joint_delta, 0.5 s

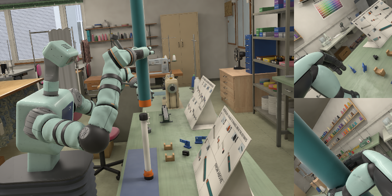R joints 78 60 -12 114 99 -59 124, 471 -76 529, -6 100 0, 100 6 0, 44, tips 12 9 104, 17 65 105, 3 66 105. L joints 26 58 28 117 117 -105 42, 463 341 231, 14 -32 -94, -90 36 -26, 50, tips 13 -7 105, 18 -71 106, 4 -70 105. Torso joints 201. Base. Camera 502 -1305 599, -2 98 -21, 100 0 -8

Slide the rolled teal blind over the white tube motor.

R506497495499495499504485t503526495i500483497m500490498 L498498503496502499495501t500500500i500500500m500500500 B492441500
